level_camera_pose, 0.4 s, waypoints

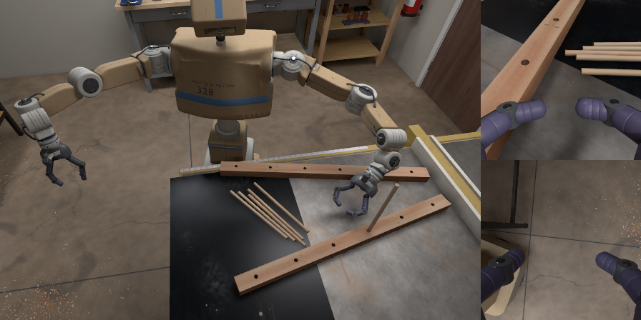R -619 841 661, 14 96 -26, -97 9 -21, 65, tips 0 -41 146, 0 41 147. L 332 903 560, -67 50 -54, -66 -8 75, 24, tips 0 20 130, 0 -20 130. Base. Camera 987, -1 75 66, 100 2 0
R345710415514596474403509479065t500500500i500500500 L583726390433550446434492575024t500500500i500500500 B500500500

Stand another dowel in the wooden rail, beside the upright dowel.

R345710415514596474403509479066 L568729387439573470463507593024
